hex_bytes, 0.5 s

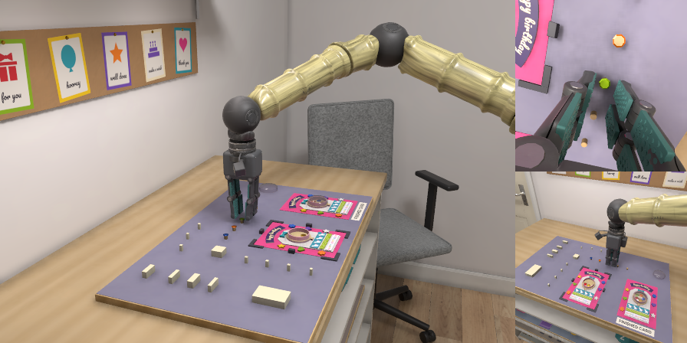R -37 452 1076, 1 100 0, -93 1 36, 24. Camera 498, 0 31 95, 100 1 0

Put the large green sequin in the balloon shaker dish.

801804839800800800E90
